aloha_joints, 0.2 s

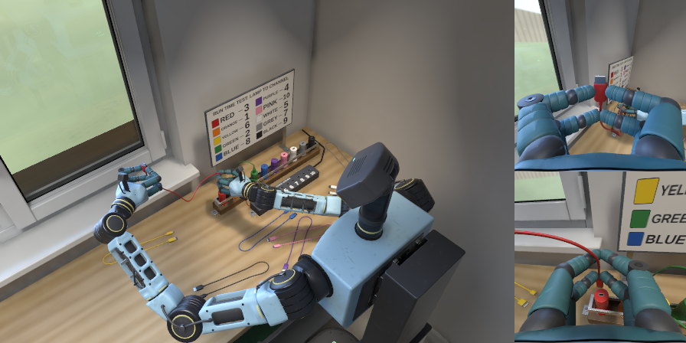R joints 39 3 -51 83 -29 -50 152, 667 35 170, 97 16 -20, 15 -99 -5, 0, tips 18 -5 132, 19 7 132, -19 6 132, -19 -10 132. L joints 50 50 -6 77 118 -67 40, 609 315 433, 58 -81 0, -81 -58 0, 10, tips 19 13 108, 19 -13 108, -19 -6 109, -19 6 108. Torso joints 677. Base. Camera -286 624 1294, 56 -44 -70, -64 -77 -2
[0.868, 0.866, -0.113, 1.351, 2.053, -1.175, 0.698, 0.09, 0.019, 0.013, 0.108, 0.019, -0.013, 0.108, -0.019, -0.006, 0.109, -0.019, 0.006, 0.108, 0.675, 0.059, -0.896, 1.440, -0.500, -0.867, 2.659, 0.00, 0.018, -0.005, 0.132, 0.019, 0.007, 0.132, -0.019, 0.006, 0.132, -0.019, -0.010, 0.132, 0.677, 0.000, 0.000, 0.000]

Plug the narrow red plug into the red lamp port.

[0.868, 0.866, -0.113, 1.351, 2.053, -1.175, 0.698, 0.00, 0.019, 0.012, 0.108, 0.019, -0.011, 0.107, -0.019, -0.003, 0.106, -0.019, 0.003, 0.106, 0.676, 0.059, -0.898, 1.440, -0.489, -0.874, 2.650, 0.00, 0.019, 0.004, 0.128, 0.019, -0.005, 0.127, -0.019, -0.003, 0.127, -0.019, -0.001, 0.127, 0.677, 0.000, 0.000, 0.000]
